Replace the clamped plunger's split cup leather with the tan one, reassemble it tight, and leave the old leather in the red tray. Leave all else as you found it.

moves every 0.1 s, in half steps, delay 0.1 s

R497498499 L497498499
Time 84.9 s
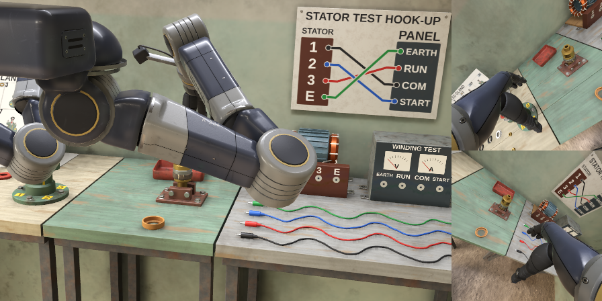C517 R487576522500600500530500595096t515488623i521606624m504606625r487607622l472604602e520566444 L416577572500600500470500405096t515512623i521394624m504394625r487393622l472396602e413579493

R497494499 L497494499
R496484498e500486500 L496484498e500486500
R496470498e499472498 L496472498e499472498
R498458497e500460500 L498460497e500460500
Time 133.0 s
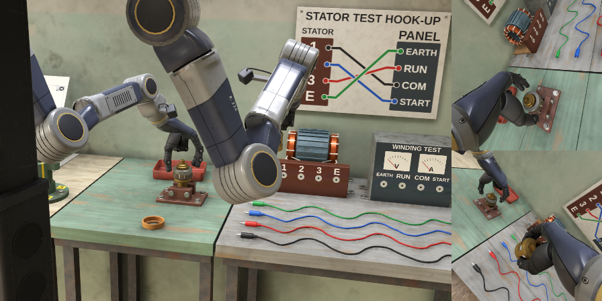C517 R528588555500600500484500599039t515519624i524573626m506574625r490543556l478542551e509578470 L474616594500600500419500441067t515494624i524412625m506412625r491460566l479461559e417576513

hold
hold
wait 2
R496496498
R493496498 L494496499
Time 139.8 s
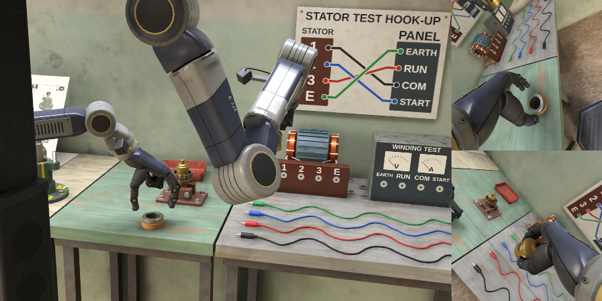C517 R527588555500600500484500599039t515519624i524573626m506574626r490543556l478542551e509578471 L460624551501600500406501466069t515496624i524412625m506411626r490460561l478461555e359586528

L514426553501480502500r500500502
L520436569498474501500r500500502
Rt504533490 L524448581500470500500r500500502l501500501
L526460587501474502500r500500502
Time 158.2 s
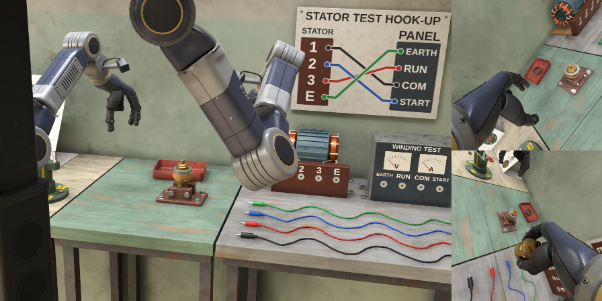C517 R508591569500600500435500576039t516519624i524573625m506573626r490543556l478542551e520572483 L429589600501600501451501413068t515495624i524412626m506412625r490460566l478461560e394586522

R414512562500432500500 L399484509498474501500
R415512560501432502500 L407486508498478501500
R417512559501432502500 L415488506501480502500
R421510555503436500500t501534489i497482495 L427488505501482502500
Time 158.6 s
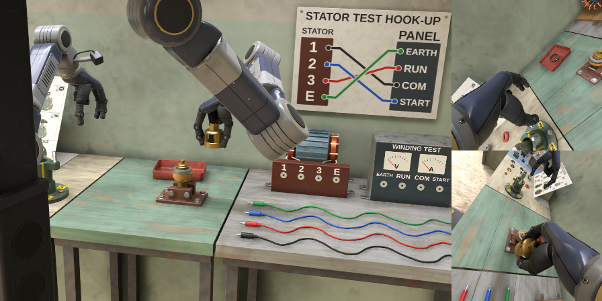C517 R492595582500600499408500539039t516519624i524573625m506573626r490543556l478542551e524565499 L410586603500600500466500406068t515495624i524412626m506412625r490460566l478461560e391587523

R426510549503442500500 L437490505500484500500
R440514540500446500500 L446492503500486500500
R452522533500448500500 L456492502500488500500
R469528519501454502500 L466494502498492501500
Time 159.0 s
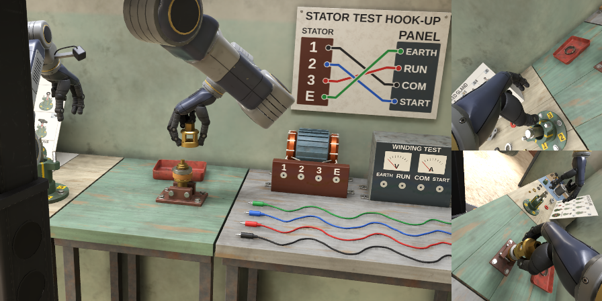C517 R476599593500600499401500489039t515519624i524573625m506573626r490543556l478542551e517554526 L396584604501600501478501402068t515495624i524412626m506412625r490460566l478461560e391587525

R483532508503462500500 L476496499498494501500
R494528502502470499500 L488496497
R499520498500478500500
R500510497
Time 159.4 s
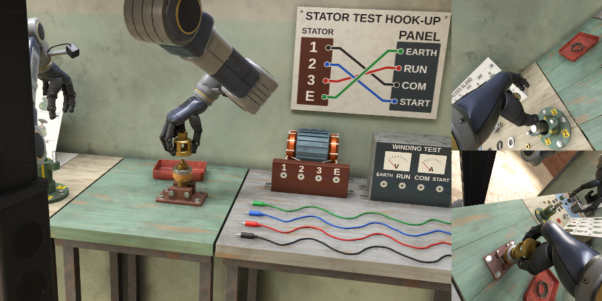C517 R473606595500600500406500466039t514519624i524573625m506573626r490543556l478542551e511551534 L393584604500600500481500402068t515495624i524412626m506412625r490460566l478461560e393587526

R500502497502498499500
hold
hold
Rt504534489
hold
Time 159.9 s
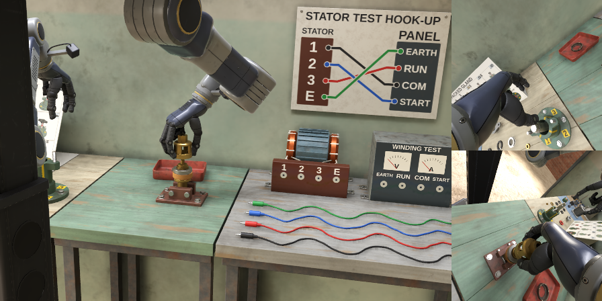C517 R474607595501600500406501465039t514519624i524573625m506573626r490543556l478542551e511551534 L393584604500600500481500402068t515495624i524412626m506412625r490460566l478461560e393587526

R500496497 L500500497
hold
L500500497
hold
